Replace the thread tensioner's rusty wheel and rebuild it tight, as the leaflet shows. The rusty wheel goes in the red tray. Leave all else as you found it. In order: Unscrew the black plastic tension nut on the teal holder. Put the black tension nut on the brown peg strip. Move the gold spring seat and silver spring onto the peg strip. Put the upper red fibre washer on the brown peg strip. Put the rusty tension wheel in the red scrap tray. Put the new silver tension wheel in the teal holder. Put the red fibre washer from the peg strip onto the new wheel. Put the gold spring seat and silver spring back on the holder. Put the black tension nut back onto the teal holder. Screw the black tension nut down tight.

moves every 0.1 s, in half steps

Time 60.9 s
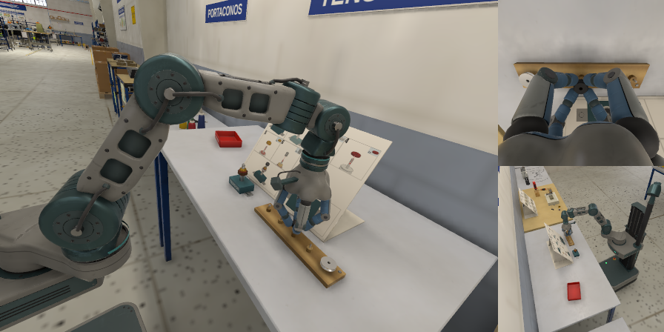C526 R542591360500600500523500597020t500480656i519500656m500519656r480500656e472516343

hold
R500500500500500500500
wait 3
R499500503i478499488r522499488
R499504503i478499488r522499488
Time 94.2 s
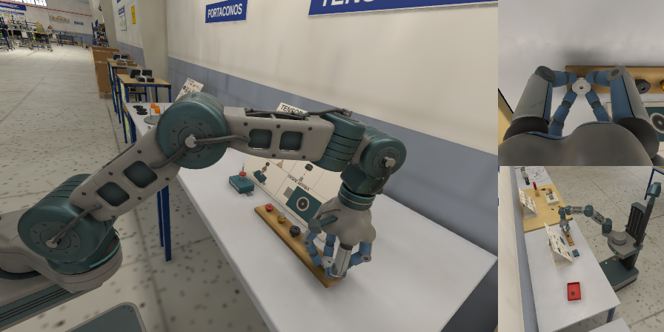C526 R556595337500600500523500597029t500476656i525500656m500525657r476500657e484527332

R500468500t500514493i478500489m500478489r522500488
R498452501t500513494i480500490m500480490r520500490
R496442506t500511495i483500491m500482491r518500491
R481440531t500510496i483500492m500483492r517500492
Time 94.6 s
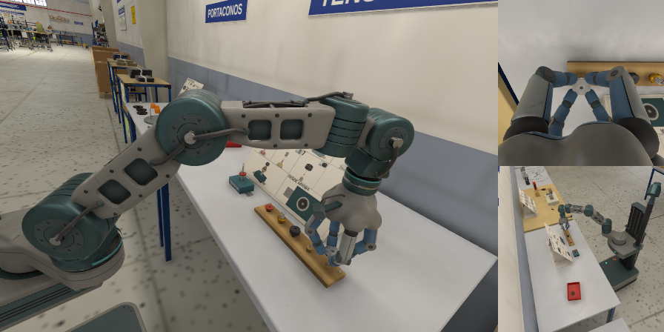C526 R556586337500600500523500597027t500478656i524500656m500524656r477500656e484526333

R466448557i484500493r516500492
R451462581e457456541
R443476592t500509496i485500493m500484493r516500493e450454545
R441482597m500485493r515500493
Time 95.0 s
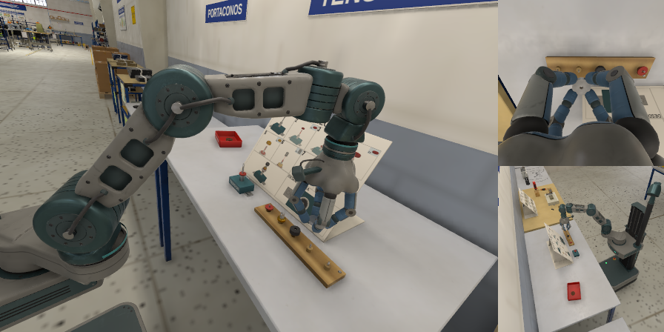C526 R547577353500600500523500597027t500477656i524500656m500524656r477500656e475518340

R441482597
R440484595i486500493m500486493r514500493
R441484597i486500494r514500494
R441482597t500508497
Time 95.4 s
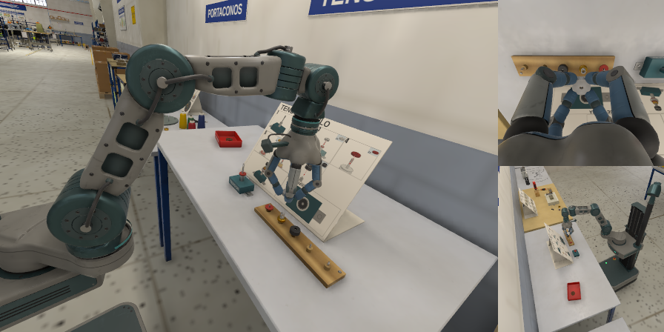C526 R534574373500600500523500597028t500477656i524500656m500524656r477500656e466512348

R441484597
R441484597
R441482597
R440484595i487500494m500487494
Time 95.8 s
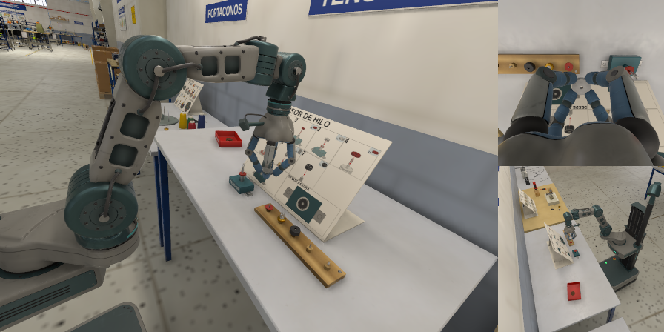C526 R521570394500600500523500597028t500477657i524500656m500524656r477500656e460510356

R442484594
R442488594r513500494e488502541
R446498590500500500500e491504539
R464522560m500488495e494504525
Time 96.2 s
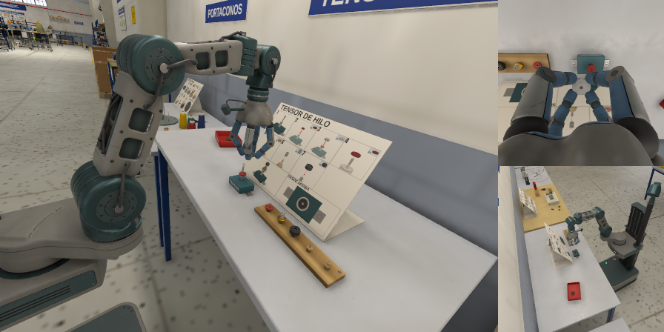C526 R509568414500600500523500597028t500477657i524500656m500524656r477500656e456510365

R481544531t500508497
R495546509
R501536502
R500518500t500507497i488500495r512500495
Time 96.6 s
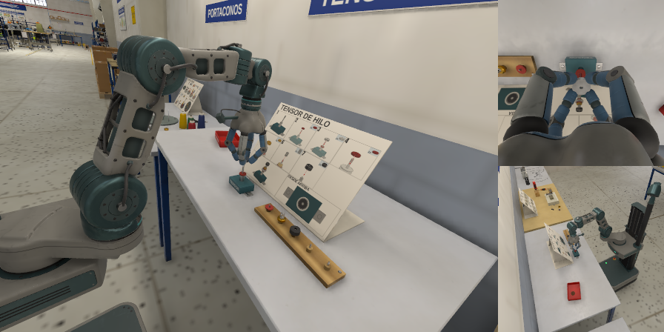C526 R506576418500600500523500597028t500477657i524500656m500524656r477500656e456510366

R499506498
Ri489500495m500489495
Rr511500495
hold
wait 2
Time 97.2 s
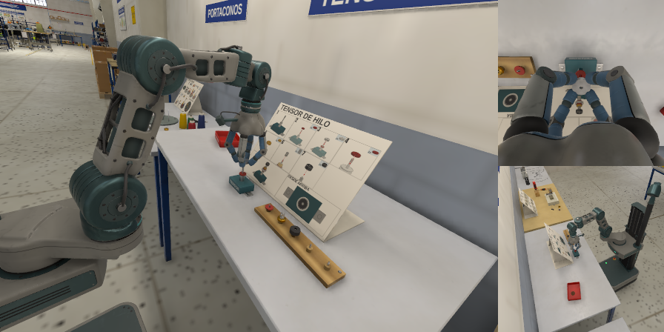C526 R506577418500600500523500597028t500477657i524500656m500524656r477500657e456510366

R501500497
R501502497
R501504497
R500506500
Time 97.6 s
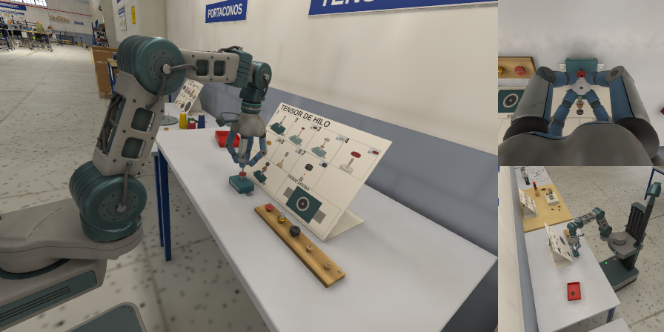C526 R507578418500600500523500597028t500477657i524500656m500524656r477500657e456510366

R500506500
R500508500
R500510500
R500512500
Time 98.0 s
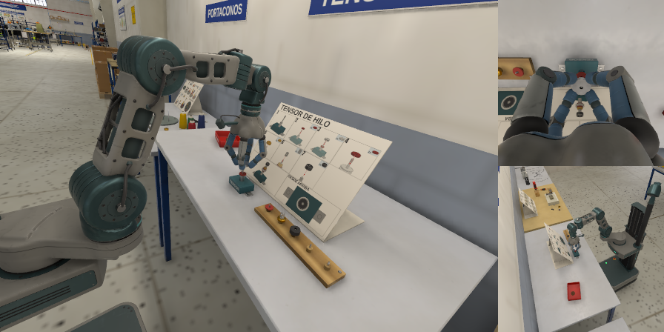C526 R506580418500600500523500597028t500477657i524500656m500524656r477500657e456510366

R500512500
R500512500
R500510500
R500510500
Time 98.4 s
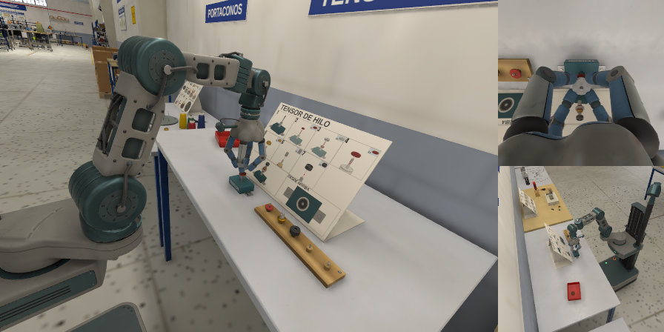C526 R506582418500600500523500597028t500477657i524500656m500524656r477500657e457511366

R500512500
R500512500
R500512500
R500512500
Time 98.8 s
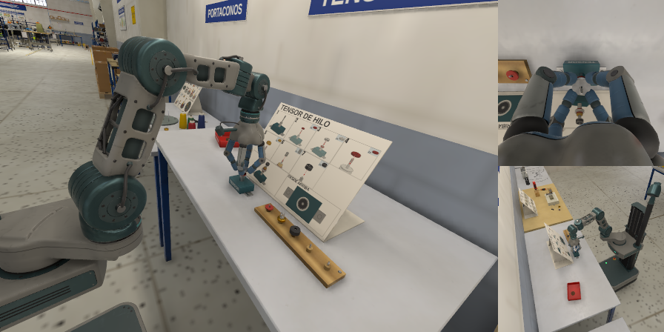C526 R506585418500600500523500597028t500477657i524500656m500524656r477500657e457511366

R500512500
R499510498
R499510498
R502508499
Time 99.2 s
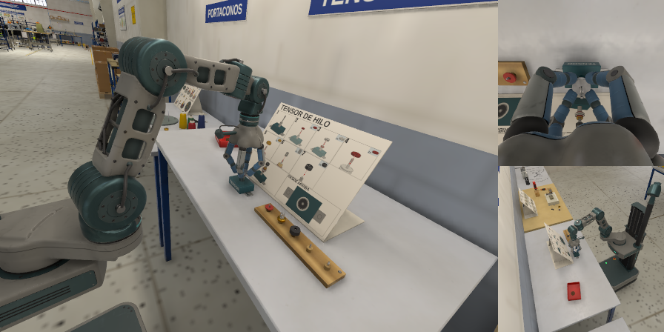C526 R506587417500600500523500597028t500477657i524500656m500524656r477500657e457511366

hold
R500500500
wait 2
Rt500503499i494500498m500494498r506500498
Rt500499500i501500500m500499500r501500500
Rt500498500i502500500m500502500r498500500
R500498500t500496500i504500500m500504500r496500500
R500486500t500489500i511500500m500511500r489500500
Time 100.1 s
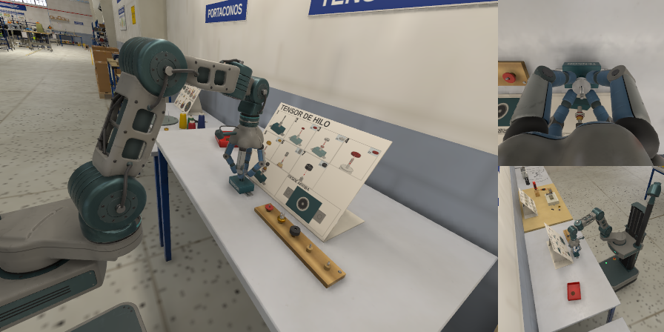C526 R506587417500600500523500597033t500474657i527500657m500526657r475500657e457511366

R500470500t500482500i518500500m500518500r481500500
R500452500i514500500r484500500
R500440500t500492500m500509500
R500436500
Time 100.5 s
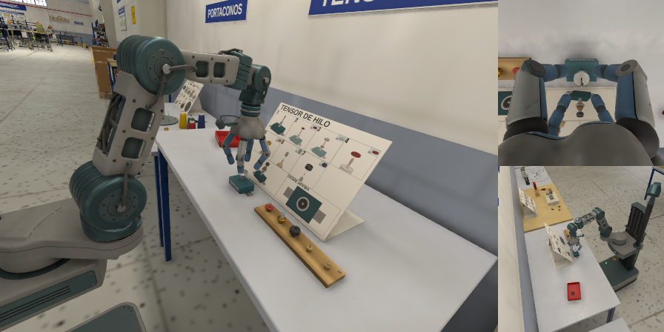C526 R506578417500600500523500597067t500457657i542500657m500543657r457500657e456510366

R506440493i502500501
R523464463
R542492433
R553518413
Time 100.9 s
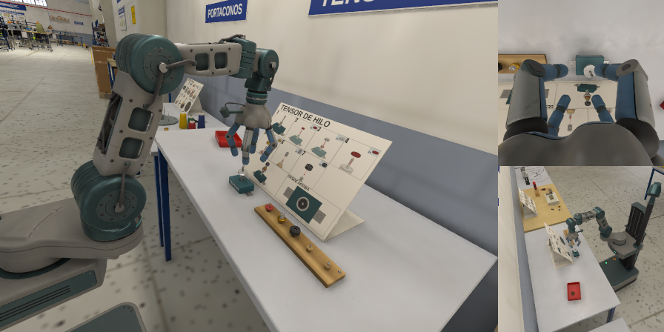C526 R511570410500600500523500597068t500457657i544500658m500544657r456500657e457510363

R556532409
R556538409
R555540412
R544556427
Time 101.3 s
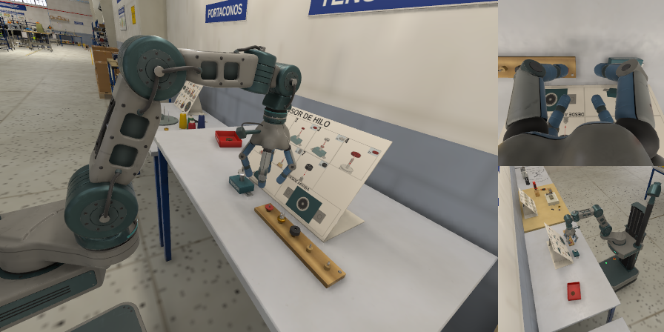C526 R523578391500600500523500597068t500457657i544500658m500544657r456500657e461510354

R532570448e521510473
R516562473
R507544490
R500522500
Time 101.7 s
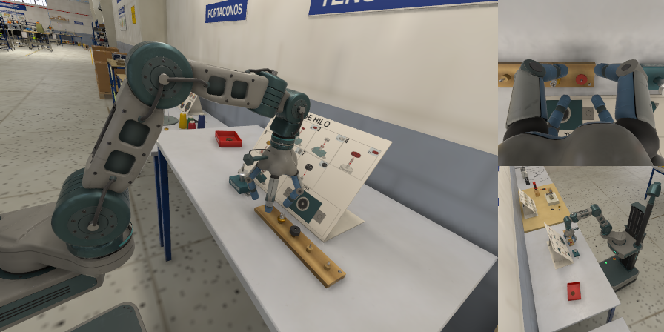C526 R527590384500600500523500597068t500457657i544500658m500544657r456500657e465512351

hold
hold
hold
hold
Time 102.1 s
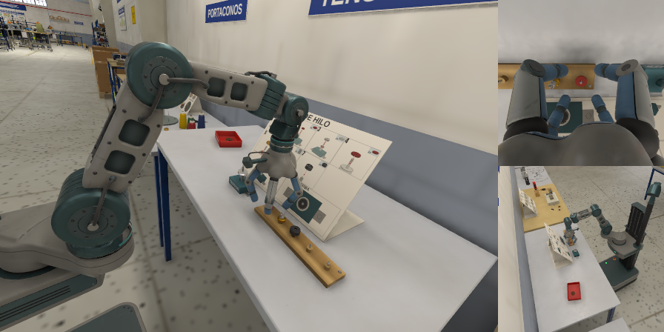C526 R527591384500600500523500597068t500457657i544500658m500544657r456500657e464512351

R501510502t500511501i488500500m500489501r511500501
R501522502
R501524502t500512500i487500500m500488500r512500500
R500518500t500513500i487500500m500487500r513500500
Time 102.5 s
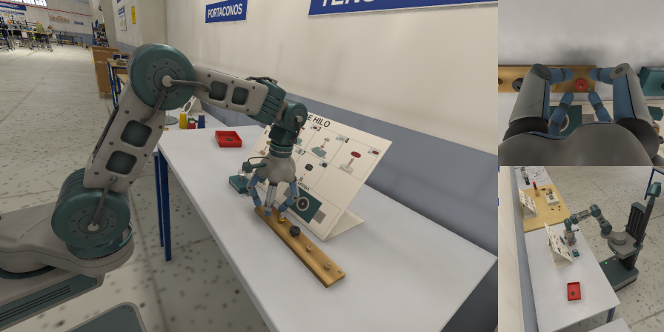C526 R527595384500600500523500597043t500470658i532500658m500532658r468500658e465513351

R500510500t500513500i487500500m500487500r513500500
Rt500503498i495500498m500495498r505500498
Rt500512494i480500491m500481491r519500491
Rt500504499i494500498m500494498r506500498
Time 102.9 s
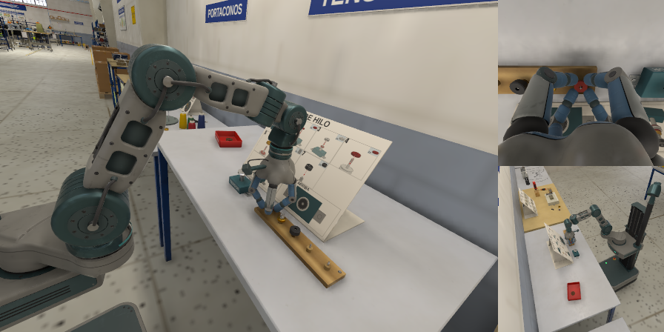C526 R527596384500600500523500597020t500480655i519500655m500519655r480500655e466513351

Rt500512496i484500493m500484493r517500493
Rt500521489i470500482m500471483r530500482
Rt500524485i465500476m500466477r534500477
R500498500t500521488i470500480m500470481r530500481
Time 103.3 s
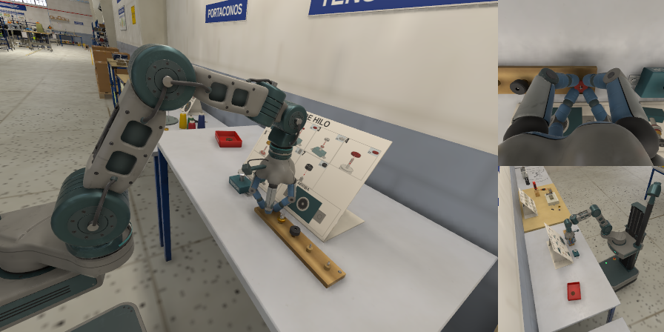C526 R527596384500600500523500597017t500482656i518500656m500518655r482500656e466513351

R500486500t500518490i473500483m500473483r527500483
R500470500t500517491i475500485m500475485r525500485
R500454500t500516492i476500486m500476486r524500486
R497444503t500515492i477500487m500477487r523500487
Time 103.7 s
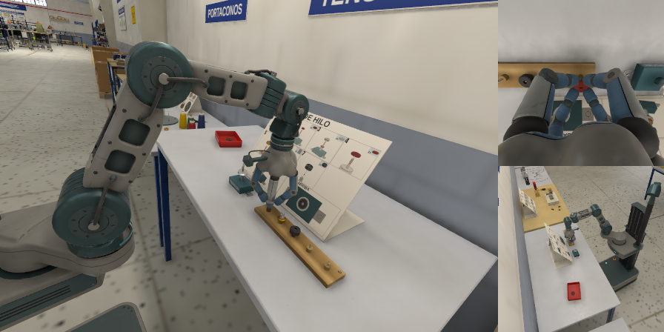C526 R527590384500600500523500597018t500482656i518500656m500519655r481500656e464512351

R489436518i478500487m500478487r522500487
R476434539i478500488m500479488r521500488
R463446563t500514493i479500488
R450458579m500479489
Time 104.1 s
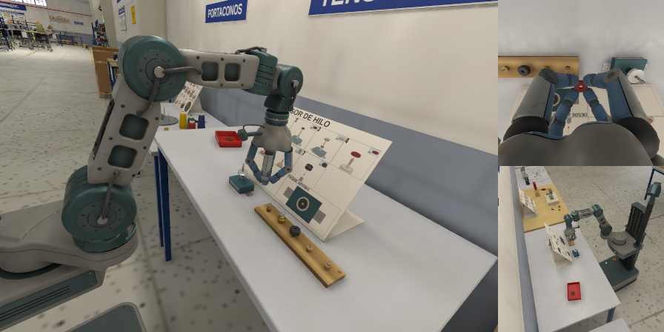C526 R521576394500600500523500597018t500482656i518500656m500519656r481500656e461510354

R445466588
R445466588m500480489r520500489
R447474587i480500489
R451484581t500513493
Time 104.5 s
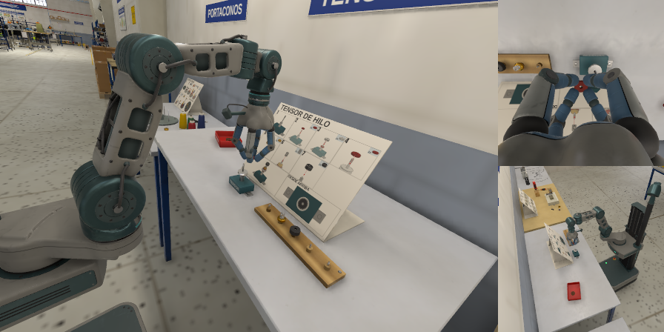C526 R510570412500600500523500597018t500482656i518500656m500519656r481500656e457510363

R466512555r519500489
R485538524
R495544504
R500532500
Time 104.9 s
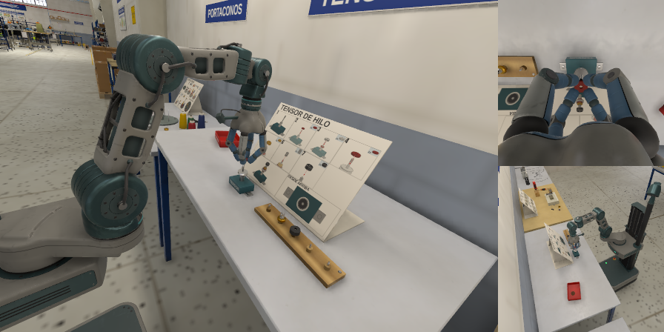C526 R506576418500600500523500597018t500482656i518500656m500519656r481500656e456510367

R500516500
hold
hold
R500500500
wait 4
R499502498
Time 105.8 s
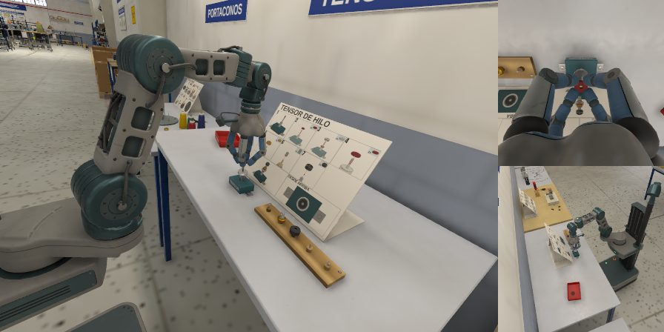C526 R506578418500600500523500597018t500482656i518500656m500519656r481500656e456510366

R499504498
R500506500
R500506500
R498506501
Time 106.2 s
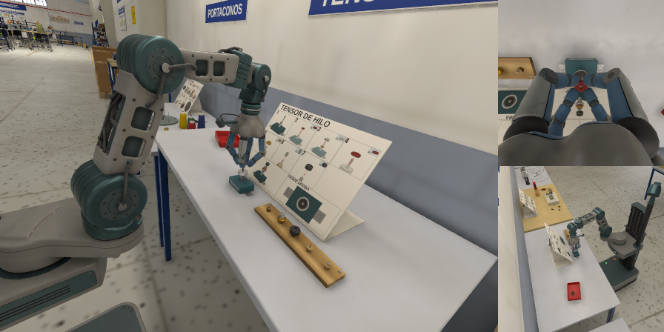C526 R506579418500600500523500597018t500482656i518500656m500519656r481500656e456510366

R500508500
R500510500
R500512500
R500510500
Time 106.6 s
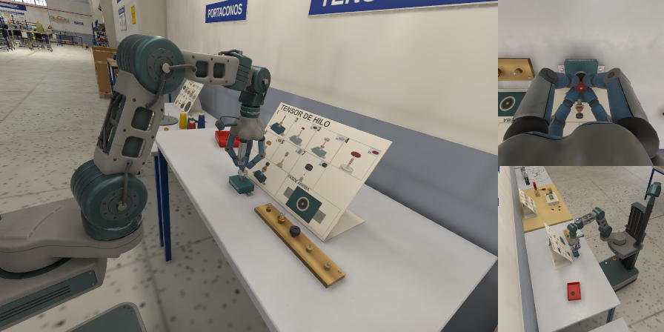C526 R506581418500600500523500597018t500482656i518500656m500519656r481500656e456510366

R500510500
R500512500
R500512500
R500510500
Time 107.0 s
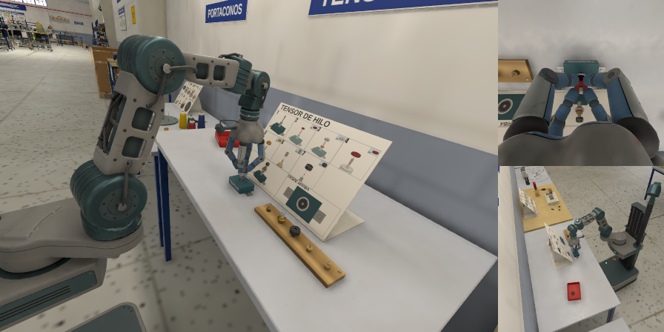C526 R506584418500600500523500597018t500482656i518500656m500519656r481500656e456510366

R500508500e505504496
hold
hold
hold
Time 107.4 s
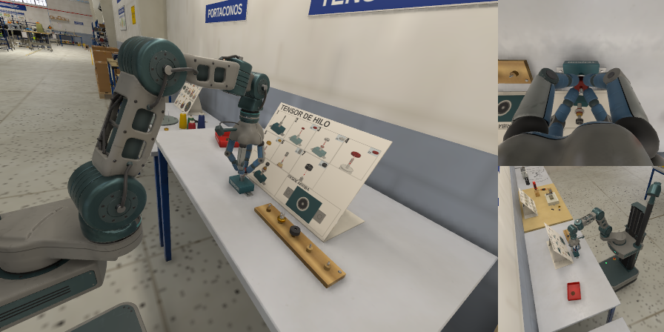C526 R506585418500600500523500597018t500482656i518500656m500519656r481500656e457511366

hold
Rt500510495i485501492m500484492r515501493
Rt500503499i495500498m500495498r505500498
Rt500499500i501500500m500501500r499500500
